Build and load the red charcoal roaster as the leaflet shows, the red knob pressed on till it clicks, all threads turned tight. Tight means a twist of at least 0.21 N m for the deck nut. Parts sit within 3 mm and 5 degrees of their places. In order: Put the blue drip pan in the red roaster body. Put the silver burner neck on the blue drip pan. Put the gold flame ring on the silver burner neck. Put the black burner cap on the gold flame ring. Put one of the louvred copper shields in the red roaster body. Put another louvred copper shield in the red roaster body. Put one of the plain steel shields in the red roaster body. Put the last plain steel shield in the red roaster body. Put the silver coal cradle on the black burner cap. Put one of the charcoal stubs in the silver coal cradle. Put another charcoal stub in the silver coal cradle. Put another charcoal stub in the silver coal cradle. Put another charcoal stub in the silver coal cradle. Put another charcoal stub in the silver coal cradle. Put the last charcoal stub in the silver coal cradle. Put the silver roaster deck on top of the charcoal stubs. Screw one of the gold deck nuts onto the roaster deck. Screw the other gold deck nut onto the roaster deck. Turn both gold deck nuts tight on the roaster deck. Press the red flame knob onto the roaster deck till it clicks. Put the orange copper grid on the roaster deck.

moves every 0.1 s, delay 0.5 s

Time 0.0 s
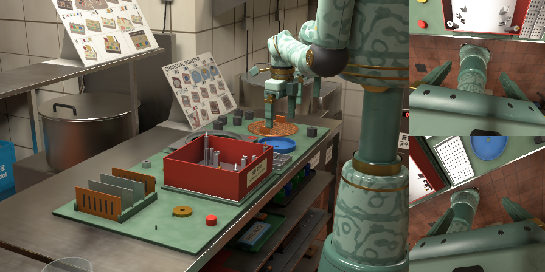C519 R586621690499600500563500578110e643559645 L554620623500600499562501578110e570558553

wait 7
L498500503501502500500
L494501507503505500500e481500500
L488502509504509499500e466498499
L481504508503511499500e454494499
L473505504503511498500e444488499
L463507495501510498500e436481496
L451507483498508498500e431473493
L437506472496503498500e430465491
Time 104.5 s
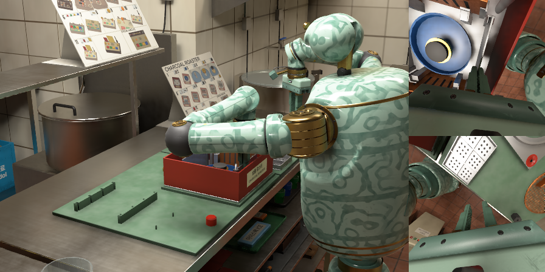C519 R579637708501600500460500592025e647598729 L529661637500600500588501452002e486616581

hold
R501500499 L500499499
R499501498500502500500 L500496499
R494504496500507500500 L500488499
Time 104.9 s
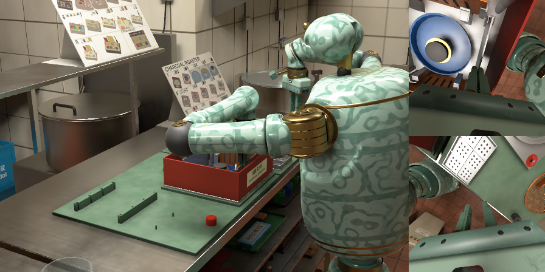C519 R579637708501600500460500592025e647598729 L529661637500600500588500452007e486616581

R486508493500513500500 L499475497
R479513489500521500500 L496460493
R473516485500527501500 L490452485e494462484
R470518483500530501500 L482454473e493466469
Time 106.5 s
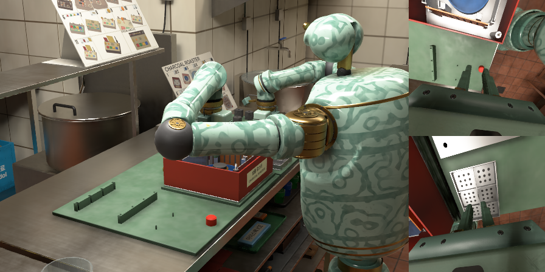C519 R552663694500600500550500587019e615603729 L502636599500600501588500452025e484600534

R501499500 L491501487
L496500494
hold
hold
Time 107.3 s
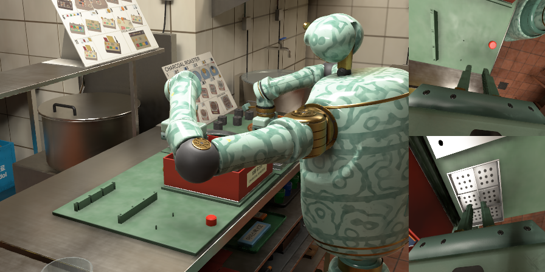C519 R552667694500600500551500586019e615606729 L486637577500600500588500452025e496603509

R502518502
R501516500
R500511500
hold
R500501500
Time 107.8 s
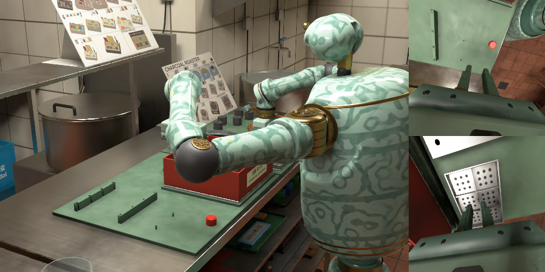C519 R552670695500600500550500586019e616608729 L486637577500600500588500452025e496603509

hold
hold
R501500500500500500481
hold
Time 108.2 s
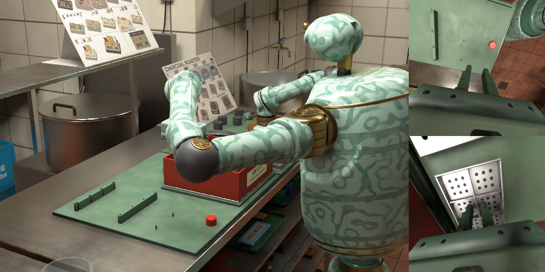C519 R553676696500600500550500587019e616611729 L486637577500600500588500452025e496603509

hold
hold
R500494499
R500485499
R499470499500499500500
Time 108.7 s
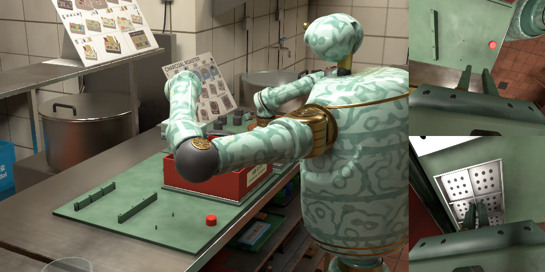C519 R553677696500600500550500587003e616612729 L486637577500600500588500452025e496603509

R498455498500498500500
R495445495500495500500
R491441490500490500500
R485444484500484500500
R479450477500477501500
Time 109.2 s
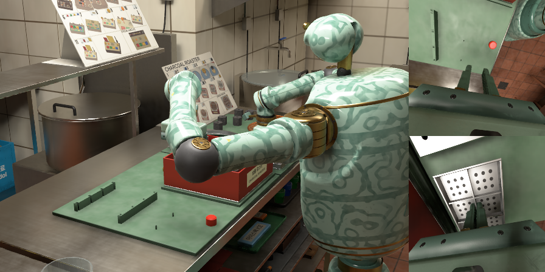C519 R553675696500600500550500587003e616610729 L486637578500600500588500452025e496603509

R474462471500471501500
R471476468500468500500
R470489467500467500500e459504482
R470498467500467501500
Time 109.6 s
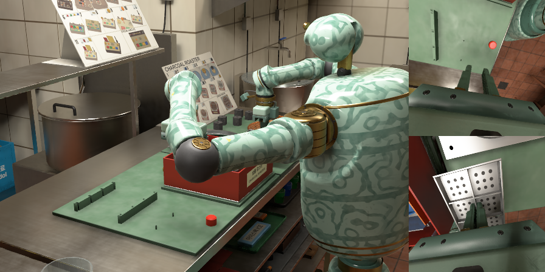C519 R551655694500600500543500590003e614599729 L486637577500600500588500452025e496603509

R471503467500467501500
R471504467500467501500
R470506467500467501500
R470508468500467501500
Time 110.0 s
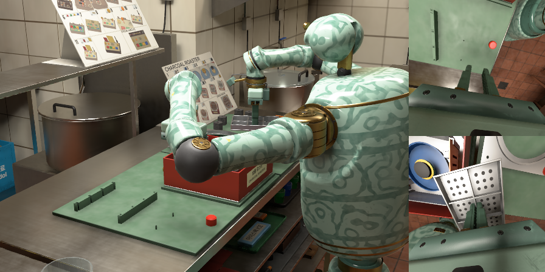C519 R541639683500600500506500600003e600590723 L486637577500600500588500452025e496603509

R472512469500468500500e468525470
R474517471500471500500e472528470
R479522476500476501500
R485524483500484501500
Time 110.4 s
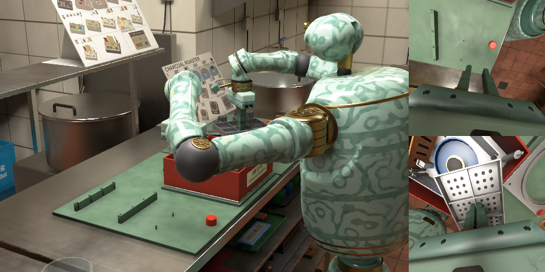C519 R528640670500600500458500591003e584595714 L486637577500600500588500452025e496603509

R492521491500491501500
R497517497500496501500
R500510500
hold
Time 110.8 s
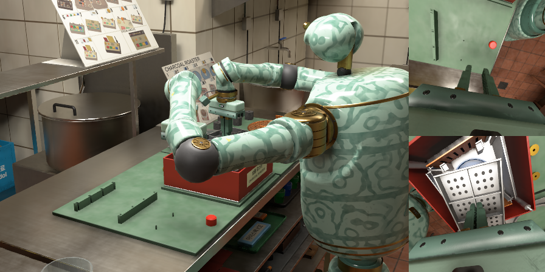C519 R516645657501600500422501563003e570604702 L486637577500600500588500452025e496603509

hold
hold
R501501499
R502504499
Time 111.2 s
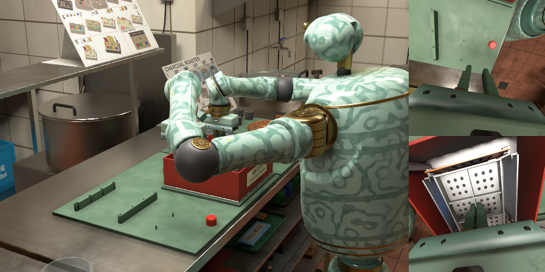C519 R511654652500600500413500549003e567613697 L486637577500600500588500452025e496603509

R502504499
R501503500501500500500
hold
hold
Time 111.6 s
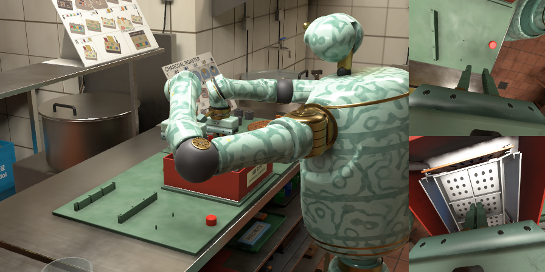C519 R511656652500600500413500549003e567614697 L486637577500600500588500452025e496603509

hold
R501499500
R501501500
R501503500
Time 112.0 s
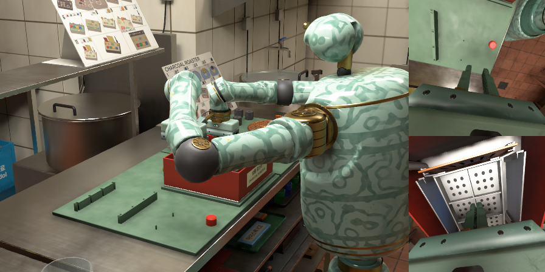C519 R512658652500600500413500549003e567615697 L486637577500600500588500452025e496603509

R501503500
R501498500
hold
hold
hold
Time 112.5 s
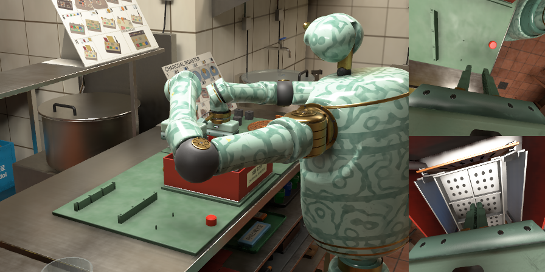C519 R512659652500600500413500549003e567616697 L486637577500600500588500452025e496603509

hold
hold
hold
R500499499
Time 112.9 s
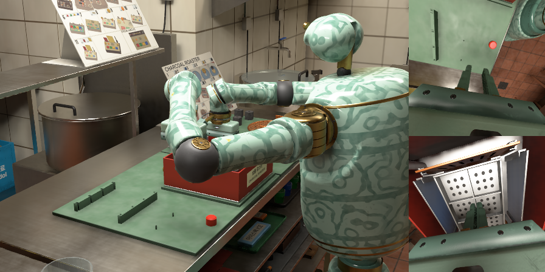C519 R512659652500600500413500549003e567616697 L486637577500600500588500452025e496603509

hold
R501499498499499501500
R502499499
hold
R503500500
R502500501
hold
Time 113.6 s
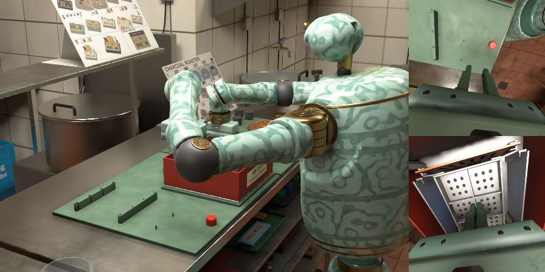C519 R512659652500600501413500549003e567616696 L486637577500600500588500452025e496603509

R501499501500499500500
R500499501
R500499500
R499499499
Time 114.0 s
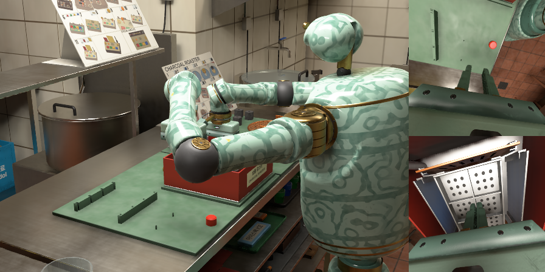C519 R512659652499600500413499549003e568616697 L486637577500600500588500452025e496603509

hold
R501499498
R502499499
R502500500
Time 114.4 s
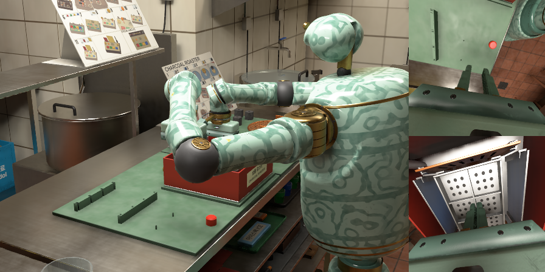C519 R512659652500600500413500548003e568616697 L486637577500600500588500452025e496603509

R502502500
R501502500
R501501500
hold
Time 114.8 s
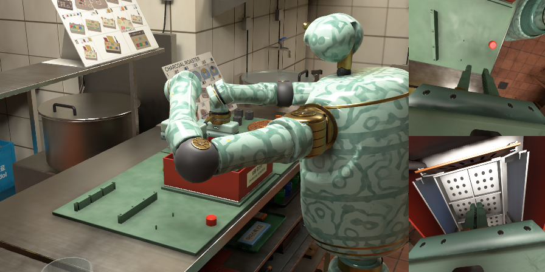C519 R512660652499600500413499548003e567617697 L486637577500600500588500452025e496603509

hold
R501498500500500500500
hold
hold
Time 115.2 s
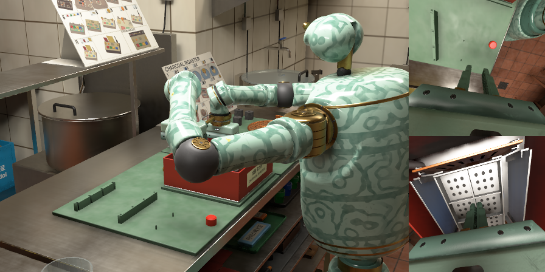C519 R512661652499600500413500548003e568618697 L486637577500600500588500452025e496603509

hold
R500499499500500500540
R500499499500500500540
R501500500500500500535
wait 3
R500498500
